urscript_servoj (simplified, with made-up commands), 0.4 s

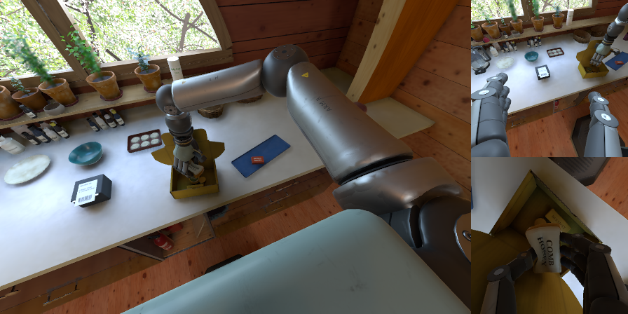R joints 100 8 -110 83 -70 14 41, 541 3 113, -3 5 -100, -57 82 6, 33, tips 0 -27 145, 23 24 146, 0 24 146, -23 24 146. L joints 112 146 -52 137 -76 44 171, 241 471 428, 82 -24 -52, -33 -94 -9, 126, tips 0 76 145, 23 -74 147, 0 -74 147, -23 -74 147. Torso joints 714. Base. Head -21 51. Camera 123 -26 657, 58 -23 -78, -36 -93 0
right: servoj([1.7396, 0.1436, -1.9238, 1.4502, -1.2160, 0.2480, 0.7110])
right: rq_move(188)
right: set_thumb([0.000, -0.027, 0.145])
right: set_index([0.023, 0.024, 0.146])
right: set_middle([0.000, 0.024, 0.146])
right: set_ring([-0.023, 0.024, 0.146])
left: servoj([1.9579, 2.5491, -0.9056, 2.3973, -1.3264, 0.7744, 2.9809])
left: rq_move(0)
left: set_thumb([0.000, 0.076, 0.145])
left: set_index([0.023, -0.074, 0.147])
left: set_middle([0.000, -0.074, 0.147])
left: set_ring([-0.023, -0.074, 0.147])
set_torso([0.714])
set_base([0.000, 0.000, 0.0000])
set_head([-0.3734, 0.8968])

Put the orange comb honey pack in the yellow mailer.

right: servoj([1.6931, 0.1371, -1.9435, 1.4227, -1.1889, 0.2249, 0.6929])
right: rq_move(218)
right: set_thumb([0.000, -0.023, 0.144])
right: set_index([0.023, 0.023, 0.147])
right: set_middle([0.000, 0.023, 0.145])
right: set_ring([-0.023, 0.023, 0.146])
left: servoj([1.9577, 2.5484, -0.9068, 2.3965, -1.3262, 0.7736, 2.9806])
